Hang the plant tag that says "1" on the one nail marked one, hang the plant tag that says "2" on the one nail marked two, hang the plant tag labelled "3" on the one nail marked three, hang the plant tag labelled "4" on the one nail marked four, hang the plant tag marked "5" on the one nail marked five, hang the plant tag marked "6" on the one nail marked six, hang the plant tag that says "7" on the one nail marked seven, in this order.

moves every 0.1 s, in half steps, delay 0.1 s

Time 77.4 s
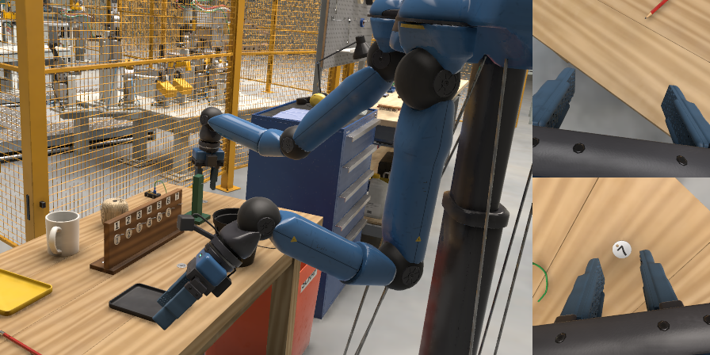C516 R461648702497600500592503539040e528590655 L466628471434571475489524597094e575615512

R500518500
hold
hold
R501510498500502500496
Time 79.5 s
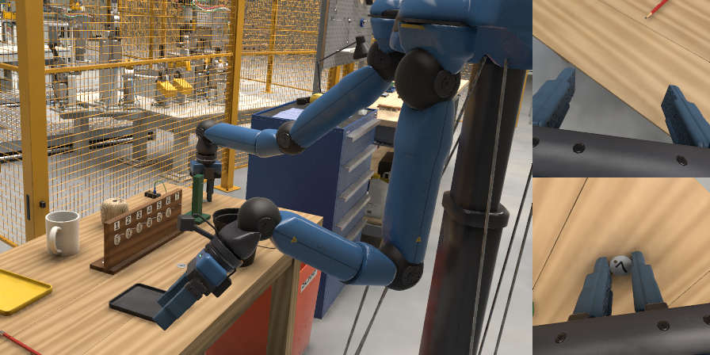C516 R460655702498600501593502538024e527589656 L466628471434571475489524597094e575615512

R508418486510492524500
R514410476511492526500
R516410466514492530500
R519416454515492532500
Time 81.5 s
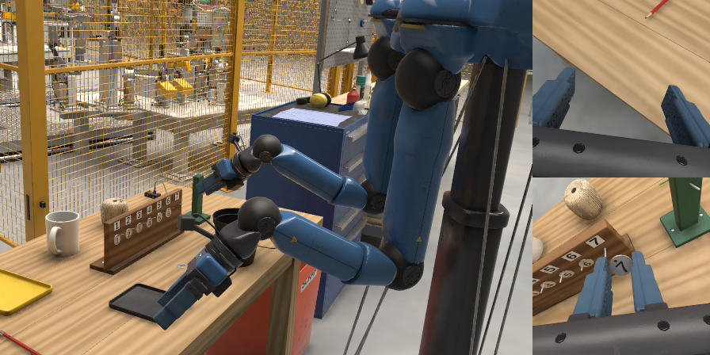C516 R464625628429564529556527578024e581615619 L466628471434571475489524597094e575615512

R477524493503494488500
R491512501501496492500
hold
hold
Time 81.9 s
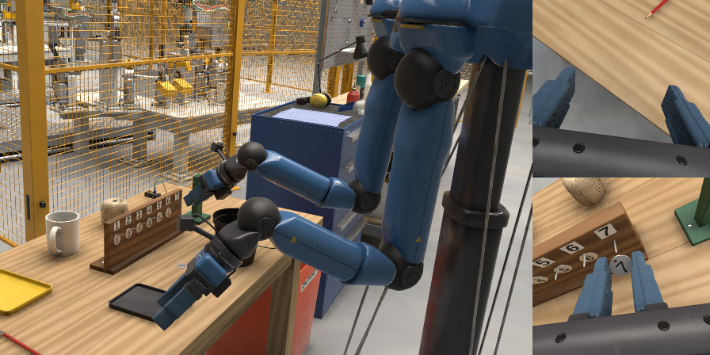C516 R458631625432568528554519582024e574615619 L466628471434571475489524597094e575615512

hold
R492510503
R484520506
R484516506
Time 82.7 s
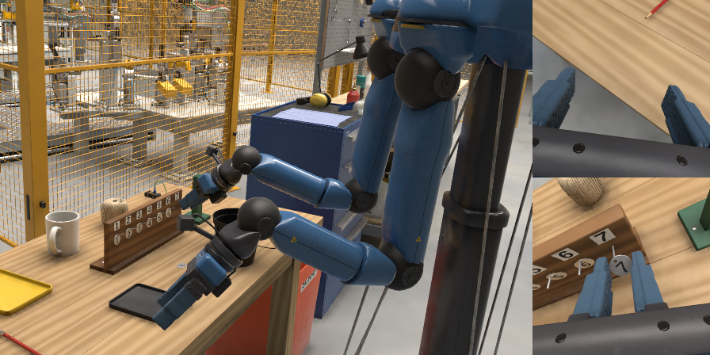C516 R455634626433568528554519582024e572615618 L466628471434571475489524597094e575615512

hold
R500500500
hold
R497500501
R495502502
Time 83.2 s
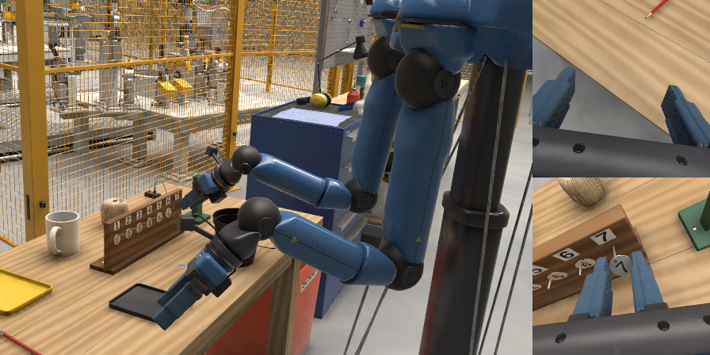C516 R455634626433568528554519582024e572615618 L466628471434571475489524597094e575615512

R494504504
R492504503
R492504503
R495502502
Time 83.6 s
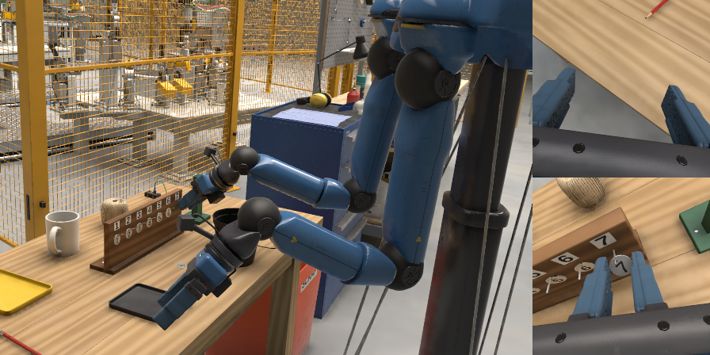C516 R454635627433568528554519582024e570614618 L466628471434571475489524597094e575615512

R497500501
hold
R500500500
hold
hold
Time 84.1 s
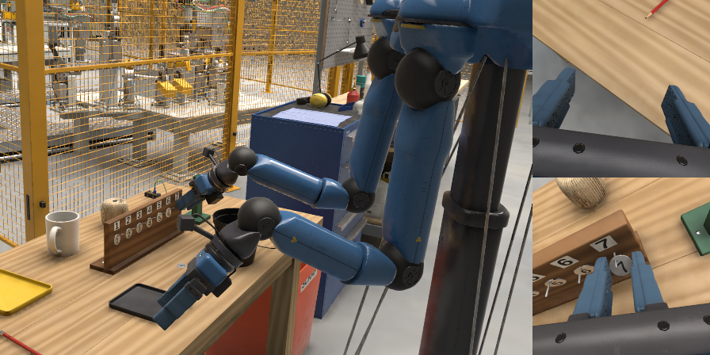C516 R453635627433568528554519582024e570614618 L466628471434571475489524597094e575615512

R500500500500500500516
hold
hold
R500498500
hold
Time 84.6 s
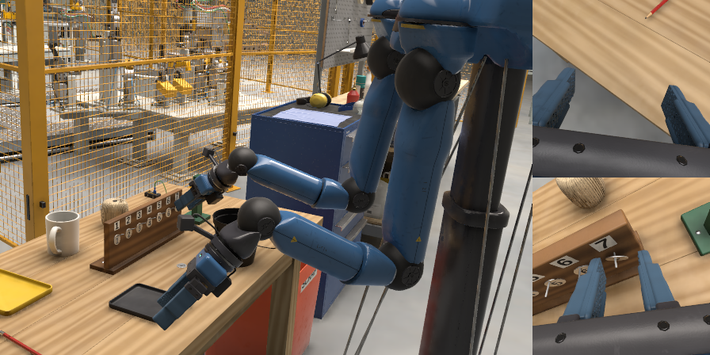C516 R453635627433568528554519582040e570614618 L466628471434571475489524597094e575615512

hold
hold
hold
R515488495
R529472488
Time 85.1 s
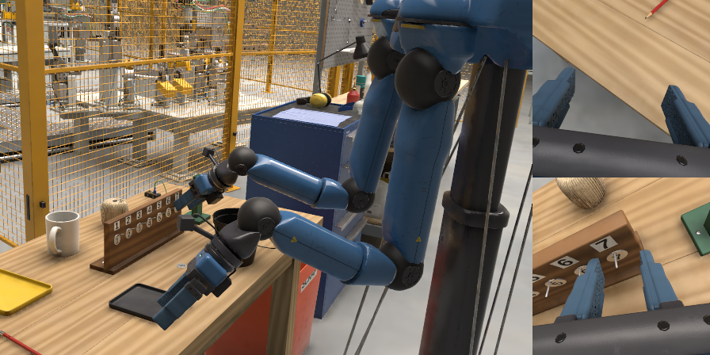C516 R453635627433568528554519582040e570614618 L466628471434571475489524597094e575615512

R537454483
R542438483
R544428482
R545430480500500500500
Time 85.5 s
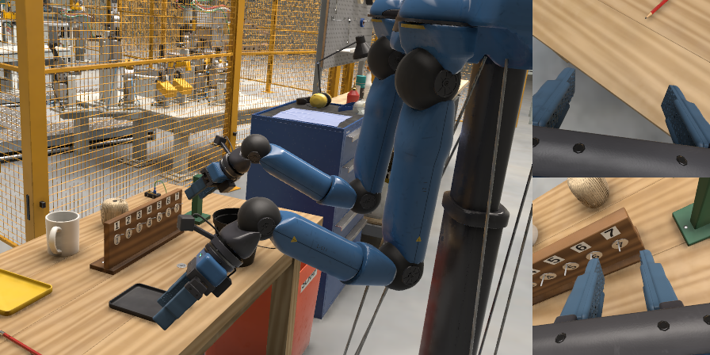C516 R462624623432568528554519582040e574615618 L466628471434571475489524597094e575615512

R550452478
R554476479502500501500
R544488482
R531492487
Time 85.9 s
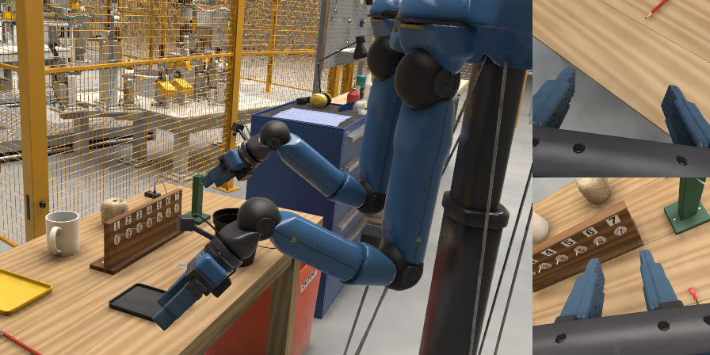C516 R473614618432567529553519582040e579615619 L466628471434571475489524597094e575615512

R516496494
hold
hold
hold
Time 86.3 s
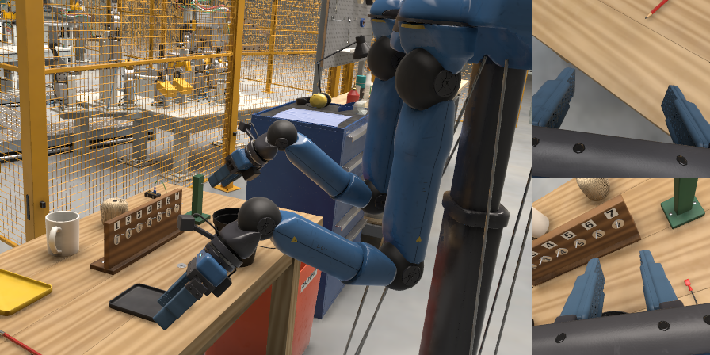C516 R476614617432567529554519582040e582615620 L466628471434571475489524597094e575615512

R500500500499500502500
hold
hold
hold
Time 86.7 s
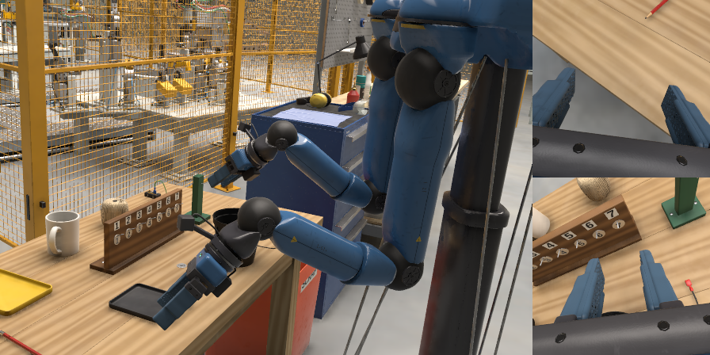C516 R476614617431567529553520582040e582615620 L466628471434571475489524597094e575615512

hold
hold
hold
hold
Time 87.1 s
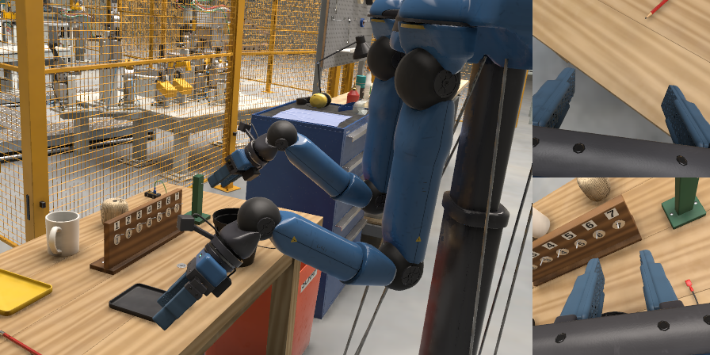C516 R476614617431567529553520582040e582615620 L466628471434571475489524597094e575615512

hold
hold
hold
hold
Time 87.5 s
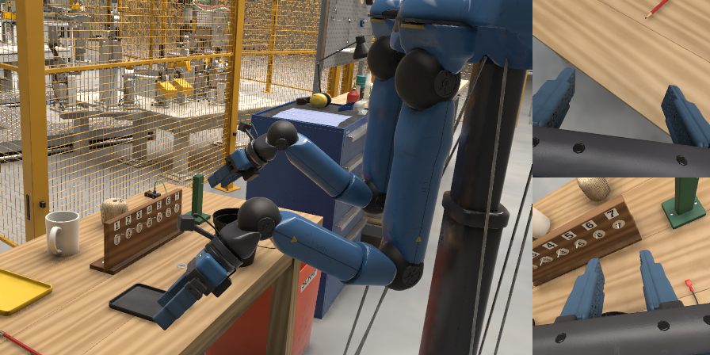C516 R476614617431567529553520582040e582615620 L466628471434571475489524597094e575615512

done
